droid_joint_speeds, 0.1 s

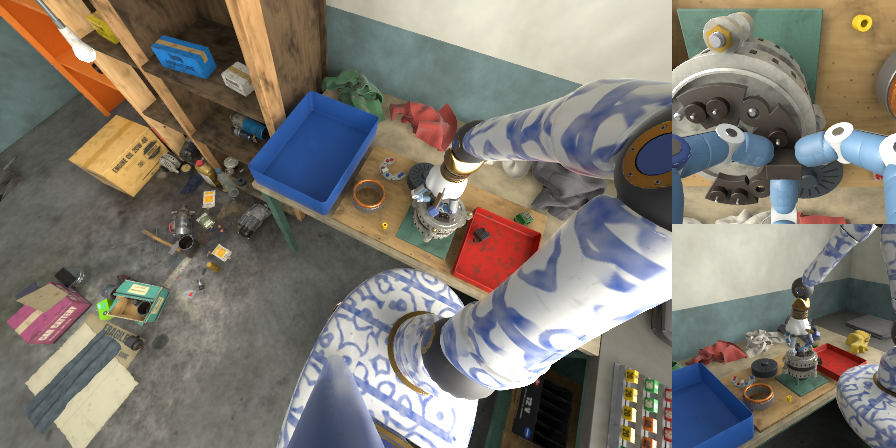R joints -1 16 20 127 -14 33 -28, 418 111 160, 11 0 -99, 50 87 5, 15, tips 0 -16 132, 15 8 132, -12 7 130. Torso joints 570. Base. Camera -8 179 771, 35 19 -91, 48 -88 0

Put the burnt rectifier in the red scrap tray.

[0.02, -0.02, 0.01, -0.03, 0.03, 0.05, -0.03, 1.00, 0.000, 0.000, 0.000, 0.000, 0.000, 0.000, 0.000, 0.000, 0.000, 0.000, 0.000, 0.000, 0.00]
